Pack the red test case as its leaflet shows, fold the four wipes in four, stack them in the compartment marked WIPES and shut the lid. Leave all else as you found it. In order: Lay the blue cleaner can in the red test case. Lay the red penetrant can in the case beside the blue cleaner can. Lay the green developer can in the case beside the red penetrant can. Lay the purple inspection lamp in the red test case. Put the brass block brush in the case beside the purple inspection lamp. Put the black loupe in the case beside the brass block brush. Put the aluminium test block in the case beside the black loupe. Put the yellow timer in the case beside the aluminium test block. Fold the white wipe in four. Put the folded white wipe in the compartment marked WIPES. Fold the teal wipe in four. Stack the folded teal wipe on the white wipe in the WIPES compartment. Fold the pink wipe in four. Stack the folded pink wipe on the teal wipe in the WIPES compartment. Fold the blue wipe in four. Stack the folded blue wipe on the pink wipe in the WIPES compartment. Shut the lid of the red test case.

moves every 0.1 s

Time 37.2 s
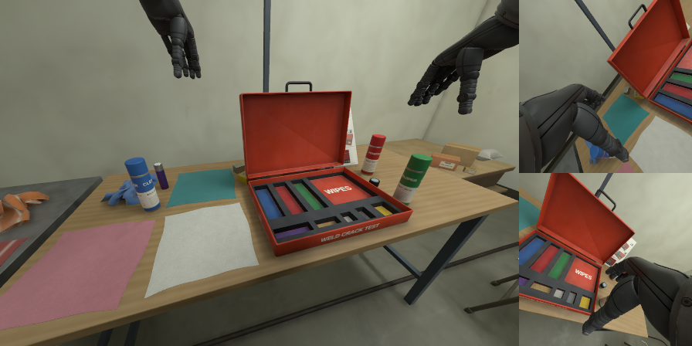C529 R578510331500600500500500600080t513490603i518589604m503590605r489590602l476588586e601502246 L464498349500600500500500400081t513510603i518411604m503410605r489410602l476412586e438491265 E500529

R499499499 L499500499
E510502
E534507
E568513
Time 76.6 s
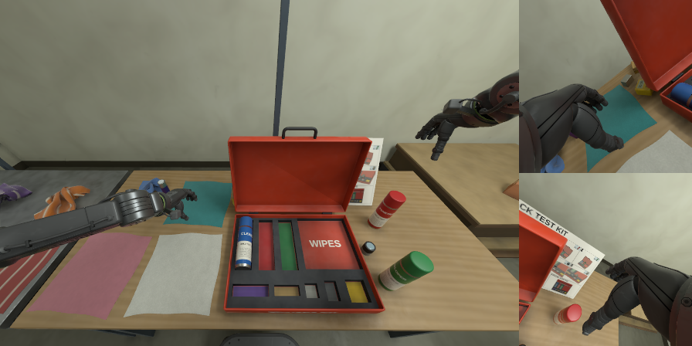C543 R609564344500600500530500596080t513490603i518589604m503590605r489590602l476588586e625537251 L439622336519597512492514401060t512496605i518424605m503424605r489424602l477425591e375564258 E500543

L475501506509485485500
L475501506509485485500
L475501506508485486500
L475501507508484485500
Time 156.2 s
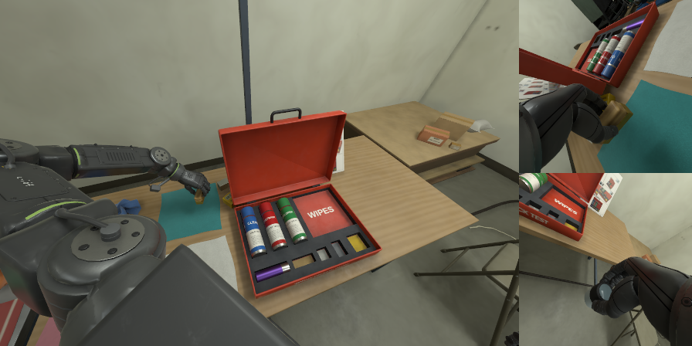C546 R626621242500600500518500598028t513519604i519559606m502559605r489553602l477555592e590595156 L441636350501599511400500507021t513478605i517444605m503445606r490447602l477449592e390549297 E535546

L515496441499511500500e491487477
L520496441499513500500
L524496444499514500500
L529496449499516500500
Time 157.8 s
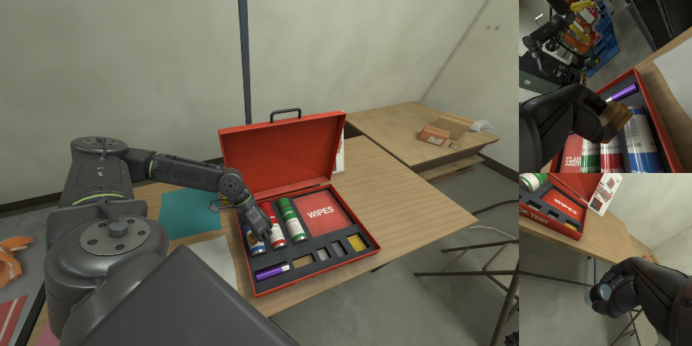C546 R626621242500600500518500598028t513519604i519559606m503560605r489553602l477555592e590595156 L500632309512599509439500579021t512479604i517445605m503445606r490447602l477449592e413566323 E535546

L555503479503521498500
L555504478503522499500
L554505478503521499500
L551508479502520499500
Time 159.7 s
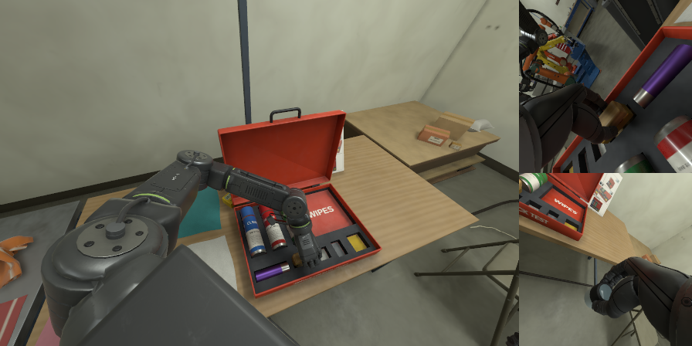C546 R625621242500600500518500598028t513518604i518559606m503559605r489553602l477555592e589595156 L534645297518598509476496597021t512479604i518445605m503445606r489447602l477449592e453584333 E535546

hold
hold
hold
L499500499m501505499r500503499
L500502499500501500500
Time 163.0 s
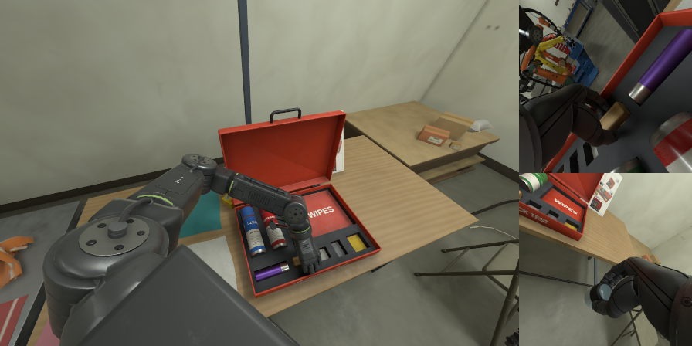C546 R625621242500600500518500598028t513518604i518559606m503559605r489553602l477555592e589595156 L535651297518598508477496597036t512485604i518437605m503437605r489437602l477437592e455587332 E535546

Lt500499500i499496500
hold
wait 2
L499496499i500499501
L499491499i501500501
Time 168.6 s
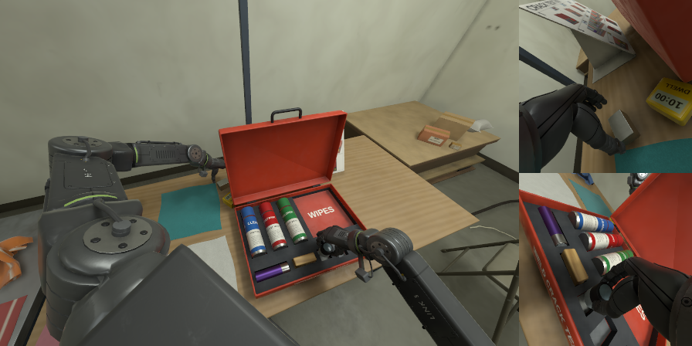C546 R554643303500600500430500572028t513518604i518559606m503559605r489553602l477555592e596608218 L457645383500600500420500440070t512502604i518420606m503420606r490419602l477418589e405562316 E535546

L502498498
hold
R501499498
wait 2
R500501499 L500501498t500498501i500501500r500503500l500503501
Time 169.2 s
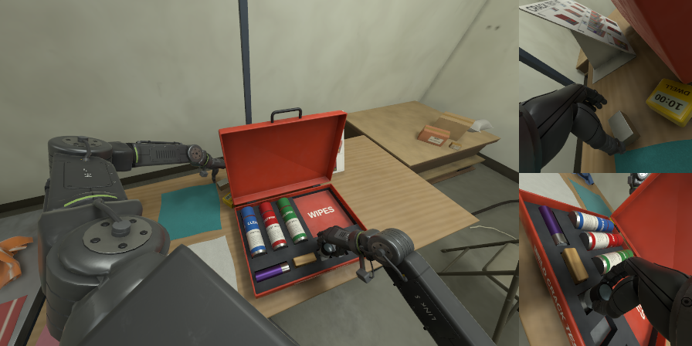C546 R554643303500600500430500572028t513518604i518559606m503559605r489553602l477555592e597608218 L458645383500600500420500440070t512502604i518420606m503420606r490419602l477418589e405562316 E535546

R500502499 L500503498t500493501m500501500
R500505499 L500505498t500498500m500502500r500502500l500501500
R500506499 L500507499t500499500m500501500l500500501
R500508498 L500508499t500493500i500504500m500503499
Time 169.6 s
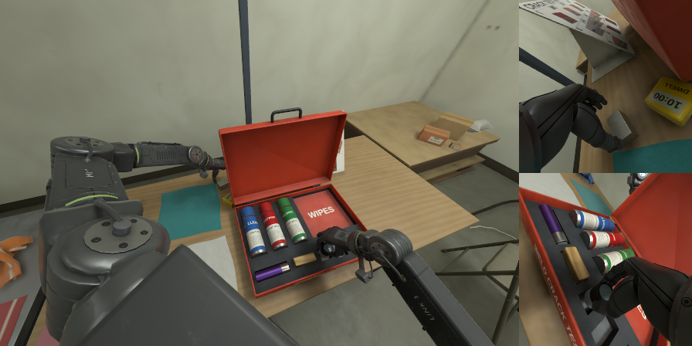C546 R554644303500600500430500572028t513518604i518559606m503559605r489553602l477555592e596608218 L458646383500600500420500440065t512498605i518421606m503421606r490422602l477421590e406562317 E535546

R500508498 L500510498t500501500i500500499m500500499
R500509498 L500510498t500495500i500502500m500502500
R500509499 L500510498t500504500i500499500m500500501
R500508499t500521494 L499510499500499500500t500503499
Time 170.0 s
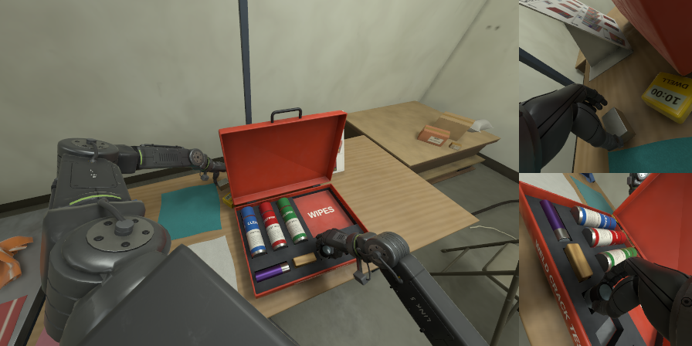C546 R554648302500600500430500572028t513518604i518559606m503559605r489553602l477555592e595609217 L457650383500600500420500440060t512496605i518422605m503423605r490422602l477423591e407564317 E535546

R500507499 L499509499
R501506499 L500508498
R501505499 L501505498
L500503498
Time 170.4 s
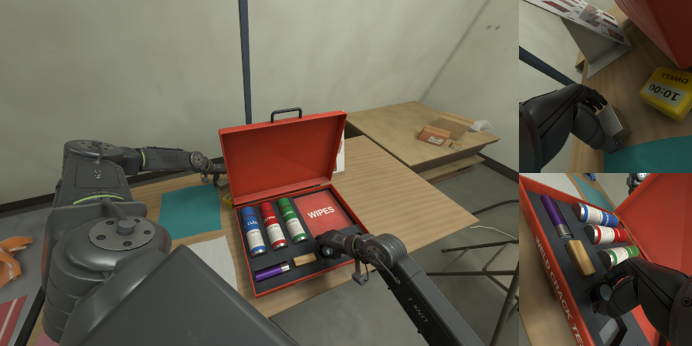C546 R554650303500600500430500572028t512519604i518559606m503560605r489553602l477555592e595610217 L457653382500600500420500440064t512499604i518422606m503422606r490422602l477423591e408566318 E535546

L500501499
hold
hold
hold
R500500499t501511498i500493499m500496499 Lt500493501i500504500m500504500r500505500l500505501
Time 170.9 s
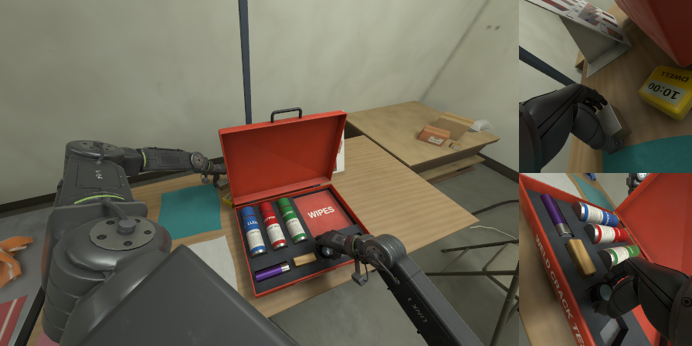C546 R554651303500600500430500572028t512519604i518559606m503560605r489553602l477555592e595610217 L457654382500600500420500440064t512499604i518422606m503423606r490422602l477423591e408566318 E535546

Rt501500500i500499500m500499500
Rt500499500i500501500m500501500r500501500l500501500 Lt500495500i500504500m500505500r500505500l499505500
Rt500499500i500502500m500502500r500502500l500502500 Lt500498500i500504500m500505500r500505500l499501499
Rt500499500i500502500m500503500r500503500l500503500 Lt500503500i500504500m500505500r500505500
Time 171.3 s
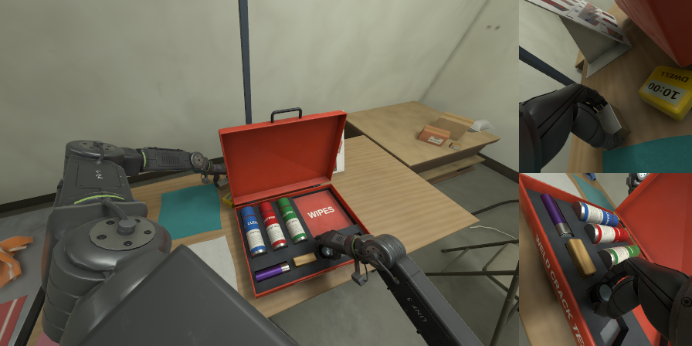C546 R554651303500600500430500572033t512516605i518562606m503562605r489554602l477556592e595610217 L457654382500600500420500440052t512493605i517428606m503429606r490429602l477430592e408566318 E535546

Rt500498500i500503500m500503500r500504500l500504500 Lt500503500i500504500m500505500r500505500l500503499
Rt500495500i500505500m500505500r500510500l500510500 Li500504500m500506500r500505500l500505500
Rt500496500m500503500r500511500l500510500 Lt500502500i500505500m500506500r500505500l500505500
Rl500508500 Li500505500m500500499r500505500l500506500
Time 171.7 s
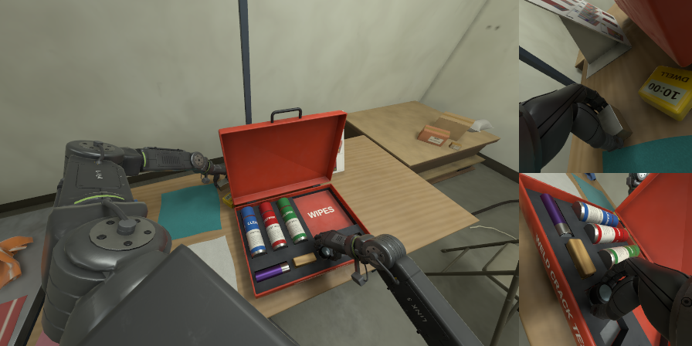C546 R554651303500600500430500572042t512512605i518566606m503566605r489565602l477566592e595610217 L457654382500600500420500440050t512497605i517433606m503435606r490435602l477435592e408566318 E535546

Li500505500r500505500l500505500
Rt501500500 Lt500501500i500506500r500505500l500505500
Li500501500m500501500r500503500l500501500
Lt501486500i500507499m500505500
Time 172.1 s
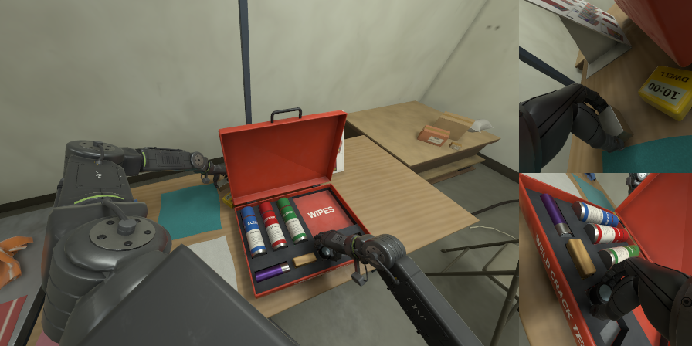C546 R554651303500600500430500572042t513512604i518567606m503566605r489567602l477568592e595610217 L457654382500600500420500440050t512498605i517437606m503434605r490440602l477440592e408566318 E535546

Lt502470497i500513497m500508499
Lt503461492i500519495m500510498
Lt503464492i499520494
Lt503463491i499524493m500512497r500503500l500503500
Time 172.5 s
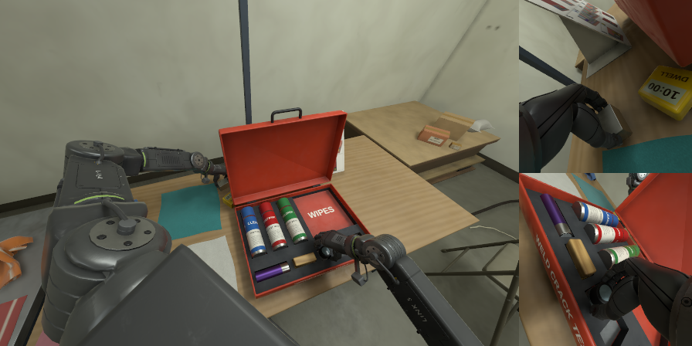C546 R554651303500600500430500572042t513512604i518567606m503566605r489567602l477568592e595610217 L457654382500600500420500440044t512493605i518436606m503436605r490441602l477439592e408566318 E535546

Lm500513497
hold
hold
R500495498 L499490498
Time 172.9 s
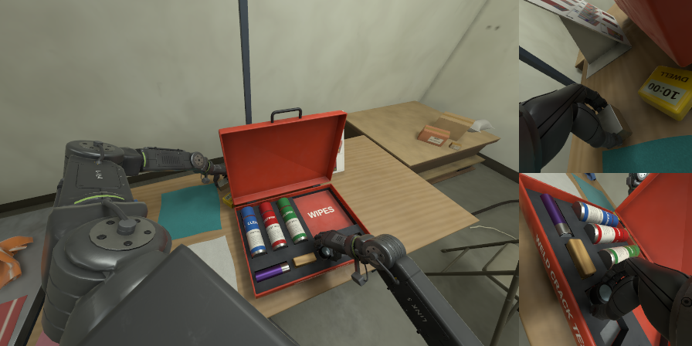C546 R554651303500600500430500572042t513512604i518567606m503566605r489567602l477568592e595610217 L457654382500600500420500440044t512493605i518436606m503436605r490443602l477442592e408566318 E535546

R500491498 L498480497
R500484498 L496468494500501500500
R501479498 L494460489500503499500
R504475498 L488461480500506499500
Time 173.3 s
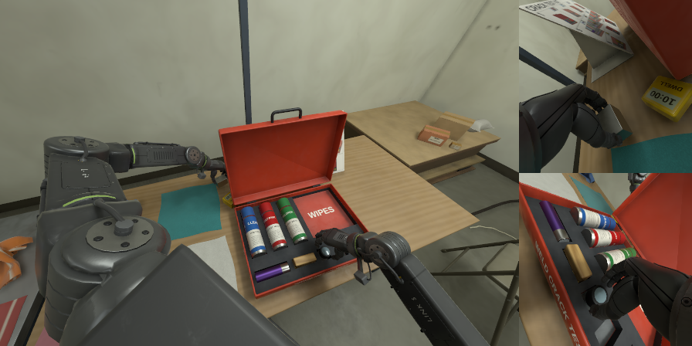C546 R554646302500600500430500572042t513512604i518567606m503566605r489567602l477568592e596609217 L456644380500600500419500441044t512493605i518436606m503436606r490443602l477442592e404561315 E535546

R509475497t500498500i499502500m501503500r500503500l500503500 L481468470500509500500
R518476494t500492500i499508500m501509500r500508500l500508499 L475478461500513500500
R528477491t500492500i500508500m500509500r500509500l500508499 L471486455500516500500
R538478489t500494500r500506500 L471491450500517500500
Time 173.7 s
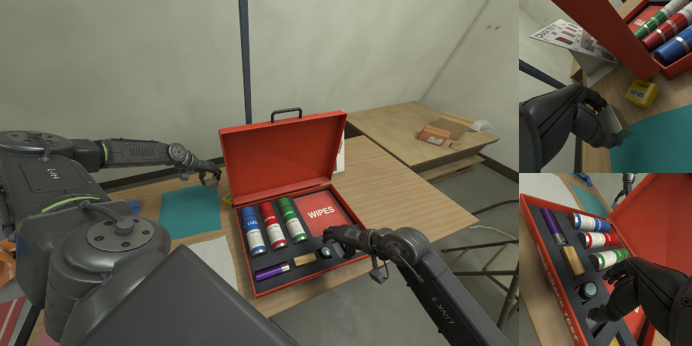C546 R561638301501600500430500572057t513505605i518574606m503575605r489575602l477577591e599606216 L448637369500600500412500453044t512493605i518436606m503436606r490443602l477442592e397553307 E535546

R545480487 L473494448500518500500e480483468
R549482486 L482495446500519500500e484486471
R551482485e523474481 L492496445500520499500e486489473
R552482485e525469482 L502496442499520500500
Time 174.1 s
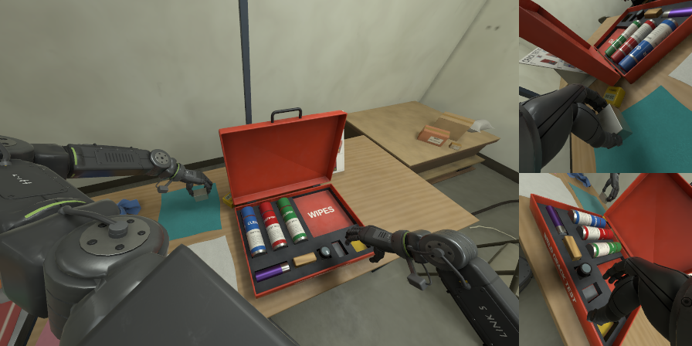C546 R576632297500600500430500571059t513503605i518575606m503576605r489576602l477577591e606600210 L442636352500600501404501473044t512493605i518436606m503436606r490443602l477442592e391547297 E535546

R552482485e522470482 L510496441499521500500
R552481485500500501500e519471483 L515495441499521500500
R552481485e517471485 L519495442499522500500
R550482485 L523495445499522500500
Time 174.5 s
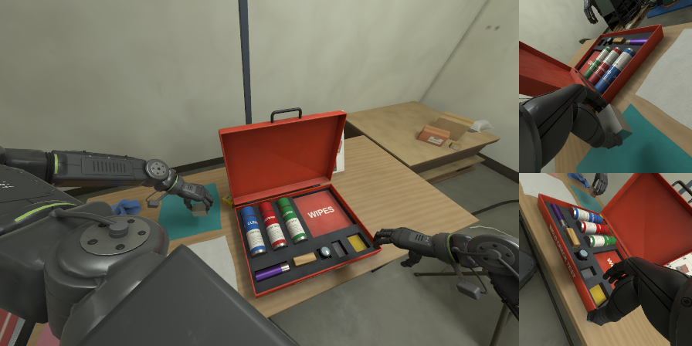C546 R593626292500600500430500571059t513503605i518575606m503576605r489576602l477577591e613590205 L447635333500600501400500496044t512493605i518436606m503436606r490443602l477442592e388543291 E535546

R547484486e512476489 L529495449500522500500
R539486488e510478492 L538495459500521500500
R531489491 L546496469500521500500
R519493494 L553496478499521499500
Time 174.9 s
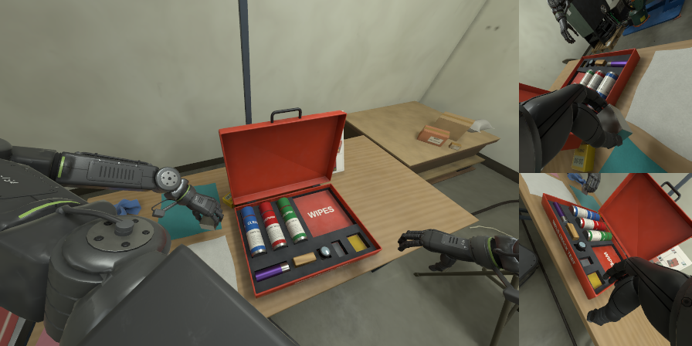C546 R606622289499600500430499571059t513503605i518575606m503576605r489576602l477577591e616583201 L459633321500600501402500520044t512493605i518436606m503436606r490443602l477442592e389542293 E535546

R510496496 L557496483499521499500
L558495485499520499500
L559495485500520500500
L559495485500520500500
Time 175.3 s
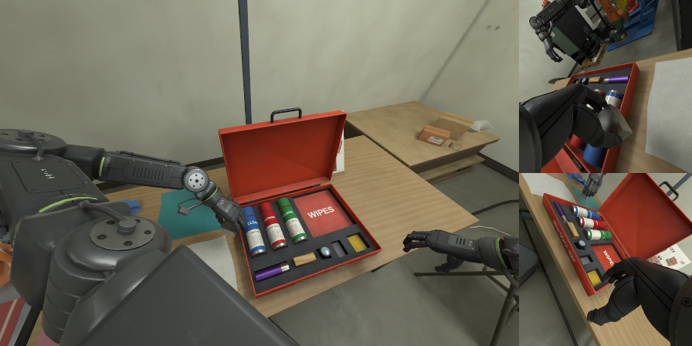C546 R607621288499600500430499571059t513503605i518575606m503576605r489576602l477577591e617581200 L476632316500600500408500540044t512493605i518436606m503436606r490443602l477442592e395551306 E535546

L560495486501520500500
L561495487500520499500
L561496488500520499500
L561497489500519499500e557536538
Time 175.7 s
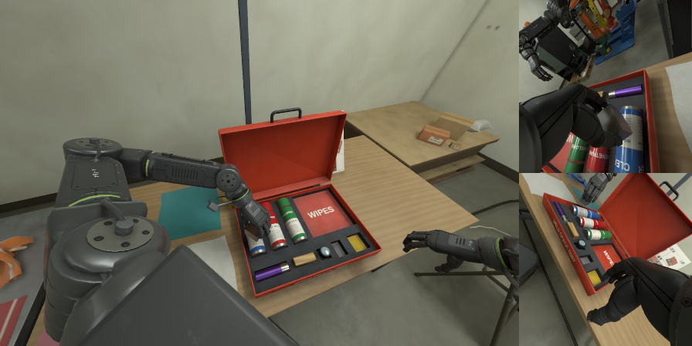C546 R607621288500600500430500571059t513503605i518575606m503576605r489576602l477577591e616581200 L498631312500600500421500562044t512493605i518436606m503436606r490443602l477442592e408565319 E535546

L561499490501518500500e561532535
L561500492501517500500e565527531
L560500494501516500500
L560501495500516499500
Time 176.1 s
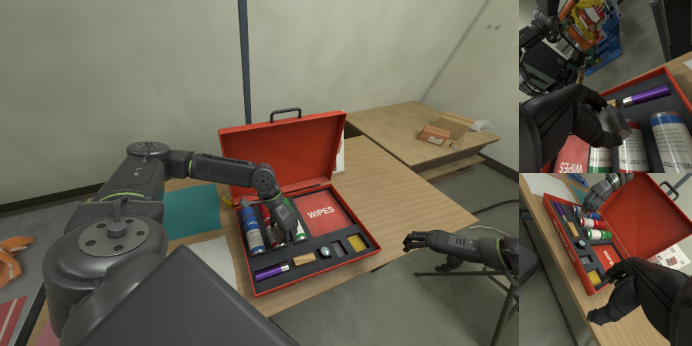C546 R607621288500600500430500571059t513503605i518575606m503576605r489576602l477577591e616581200 L518632310499600500435499576044t512493605i518436606m503436606r490443602l477442592e429575330 E535546

L560501495500516499500
L560501494500516499500m501513496
L560501494501515499500
L560502495501516499500
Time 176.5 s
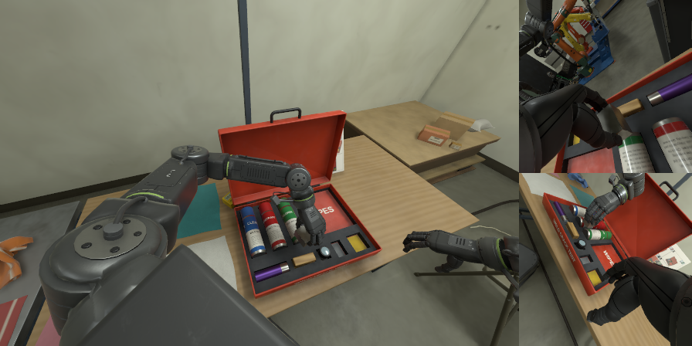C546 R607621288500600500430500571059t513503605i518575606m503576605r489576602l477577591e616581200 L538633308500600500450500586044t512493605i518436606m504436606r490443602l477442592e452581334 E535546

L561502495501516499500e574505495
L559504495500515500500e574500491
L556508496500513500500e571494488
L549515497501510499500e562498484
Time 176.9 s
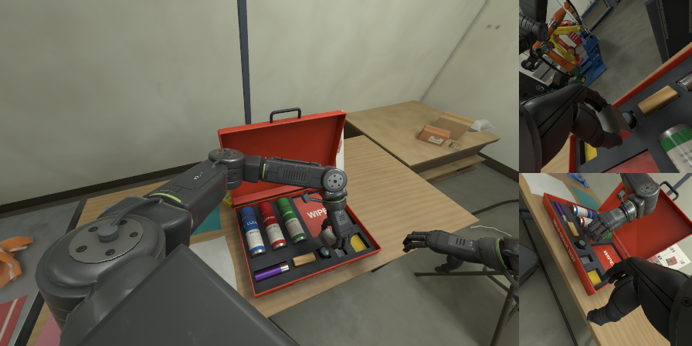C546 R607621288500600500430500571059t513503605i518575606m503576605r489576602l477577591e616581200 L555634307499600500464500593044t512493605i518436606m504436606r490443602l477442592e476581332 E535546

L542522498501507499500e553503480
R498499500 L531525499501504499500e540508480
L522524500e530509482
L511516501t504464491
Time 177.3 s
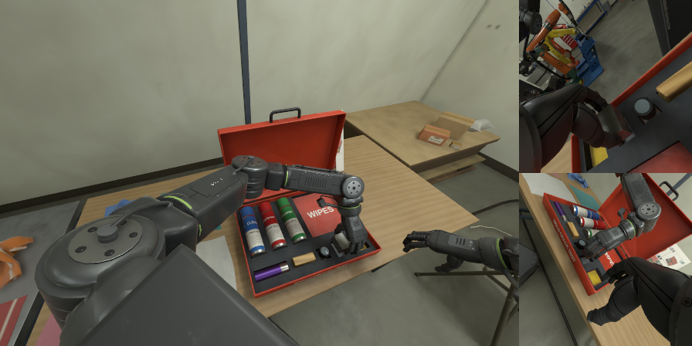C546 R607621288499600500430499571059t513503605i518575606m503576605r489576602l477577591e616581200 L567642307499600500470500595044t512493605i518436606m504436606r490443602l477442592e491583326 E535546

L504509501
hold
hold
hold
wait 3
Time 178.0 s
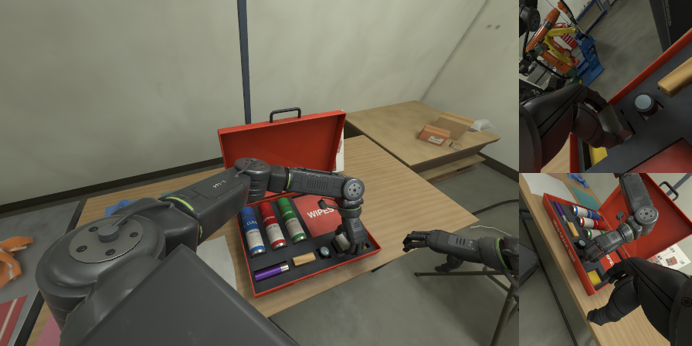C546 R607621288499600500430499571059t513503605i518575606m503576605r489576602l477577591e616581200 L569644307500600500470499595044t513493605i518436606m504436606r490443602l477442592e492584324 E535546

R497499500 L497499500
hold
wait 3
L499499500
L499501500500501499500
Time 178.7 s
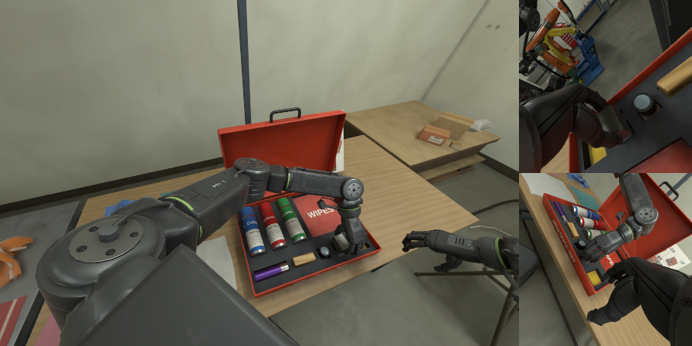C546 R606621288499600500430499571059t513503605i518575606m503576605r489576602l477577591e616581200 L568644307500600501470499595044t513493605i518436606m504436606r490443602l477442592e492584324 E535546

L499502499
L499504498499501499500
L500504498
L500504498499501499500
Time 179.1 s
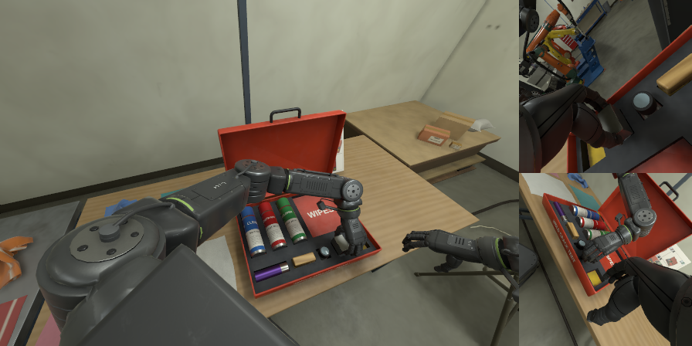C546 R606621288499600500430499571059t513503605i518575606m503576605r489576602l477577591e616581200 L569646307501600500471500596044t513493605i518436606m504436606r490443602l477442592e493585324 E535546

L500504499
L499503499
hold
hold
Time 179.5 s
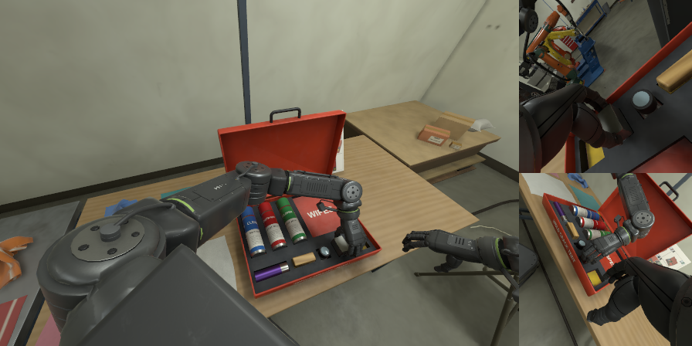C546 R606621288499600500430499571059t513503605i518575606m503576605r489576602l477577591e616581200 L569647307501600499472501596044t513493605i518436606m504436606r490443602l477442592e493585323 E535546

L499499499
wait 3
L498499500
L498500500
L498502500
L499503500
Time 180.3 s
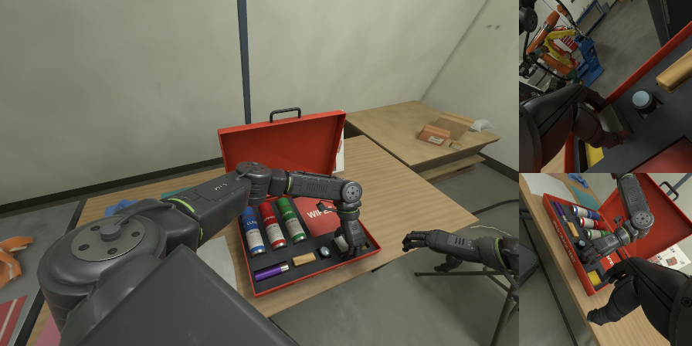C546 R606621288499600500430499571059t513503605i518575606m503576605r489576602l477577591e616581200 L569648307501600499471501596044t513493605i518436606m504436606r490443602l477442592e493586323 E535546

L499504499
L499504499
L498504499
L498504499
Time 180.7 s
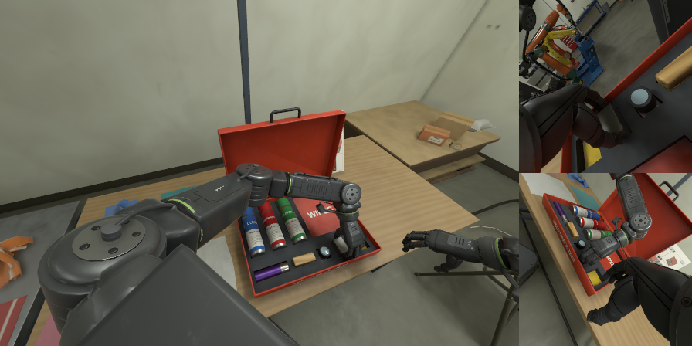C546 R606621288499600500430499571059t513503605i518575606m503576605r489576602l477577591e616581200 L569649307501600499471501596044t513493605i518436606m504436606r490443602l477442592e493587322 E535546

L498504499
L498504499
L499503500
L499502500
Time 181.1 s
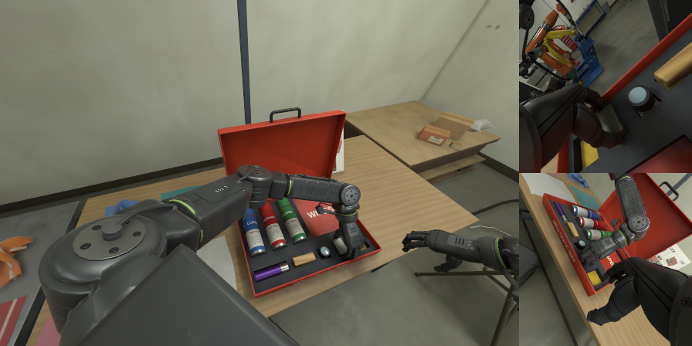C546 R606621288499600500430499571059t513503605i518575606m503576605r489576602l477577591e616581200 L569651307501600499471501596044t513493605i518436606m504436606r490443602l477442592e494587322 E535546

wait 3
L498499499t502472495i499518496m500510497
Lt501490499i499506499m500504499
Lt500501500i500499500m500499500r500499500l500499500
Lt500501500i500499500m500498500r500498500l500498500
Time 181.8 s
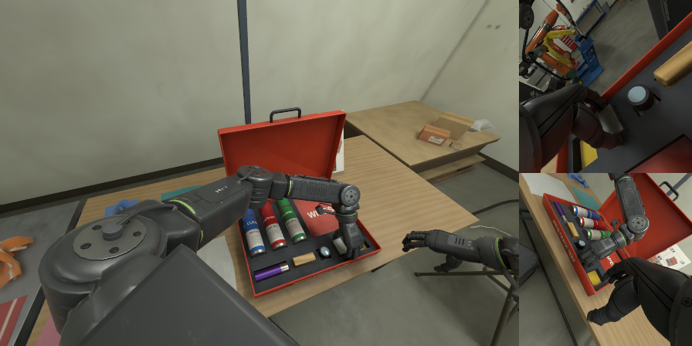C546 R606621288499600500430499571059t513503605i518575606m503576605r489576602l477577591e616581200 L569651306501600499471501596046t513494605i518435606m504436606r490443602l477442592e494588321 E535546

Lt500501500i500498500m500498500r500497500l500497500
Lt500501500i500498500m500497500r500497500l500497500
Lt500504500i500494500m500493500r500493500l500493500
Lt500502500i500493500m500490500r500487500l500486500
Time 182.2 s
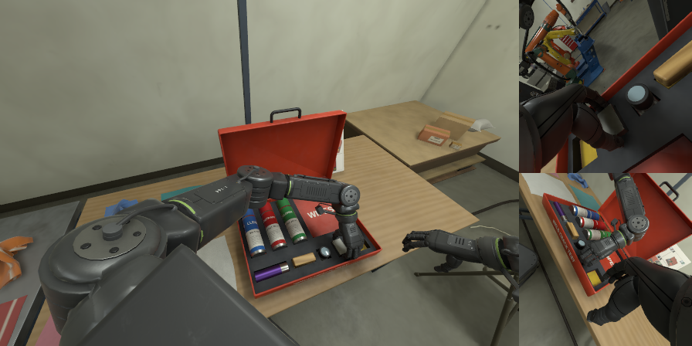C546 R606621288499600500430499571059t513503605i518575606m503576605r489576602l477577591e616581200 L569651306501600499471501596050t513496605i518433606m504434606r490440602l477439592e494588321 E535546

Lt500499499m500490499r500488500
Lt500497500i500498500m500490499l500494500
Lt500497500m499491499l500499500
Lm499491499
